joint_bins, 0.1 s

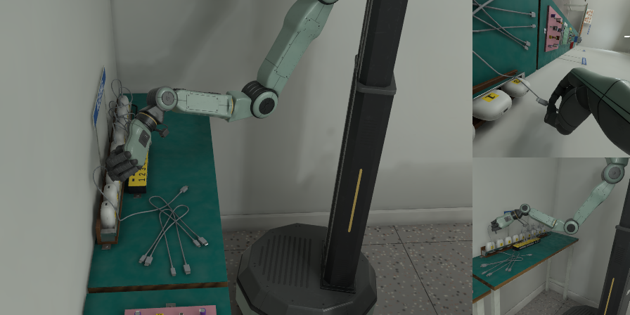R joints -39 25 85 30 -55 -106, 613 518 186, 78 35 -53, -46 89 -9, 0, tips 22 46 129, 25 63 131, 8 54 76, -13 52 68. Torso joints 695. Base. Camera 91 1732 1114, 11 -82 -56, -99 -16 4

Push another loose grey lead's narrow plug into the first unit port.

129 120 127 136 154 118 0 128 128 128 128 128 128 128 128 128 128 128 128 128 128 128 128
